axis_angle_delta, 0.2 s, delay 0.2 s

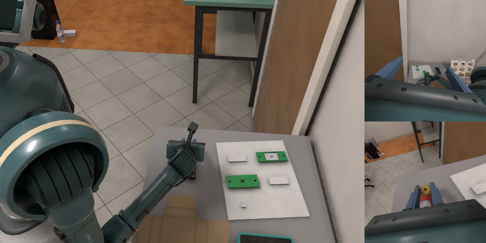R 469 -67 72, 61 58 -54, 70 -72 1, 25. L 307 176 596, 57 -78 -23, -81 -58 -5, 110. Base. Camera 6 -604 864, 45 55 -70, 78 -63 0

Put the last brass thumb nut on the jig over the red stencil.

right position: -0.3 0.7 -0.4; rotation: -0.45 0.23 0.86 0.4; gripper: 1.2
left position: 0.0 0.0 0.0
base: 0.0 0.0 0.0
